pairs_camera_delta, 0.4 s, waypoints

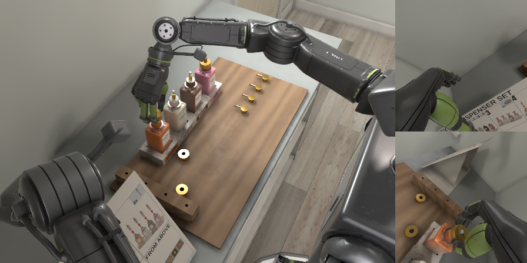R -111 -50 988, -3 62 78, -41 71 -58, 28, tips 15 26 124, 24 68 125, 6 70 125, -10 43 56, -22 42 51. L -213 130 550, 1 62 78, 86 39 -32, 96, tips 15 12 123, 21 -106 124, 4 -106 125, -13 -107 122, -28 -104 102. Base. Camera 920, -1 -63 -78

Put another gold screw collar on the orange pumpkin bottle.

R: position x=+1 y=+4 z=+3 grip=-16 thumb thumb_x=+0 thumb_y=+11 thumb_z=-3 index index_x=-1 index_y=-4 index_z=-1 middle middle_x=+0 middle_y=-6 middle_z=-2 ring ring_x=+0 ring_y=-1 ring_z=+0 little little_x=+1 little_y=-1 little_z=+0 | L: thumb thumb_x=+0 thumb_y=+0 thumb_z=+0 | base forward=+0 left=+0 turn_left=+0.0
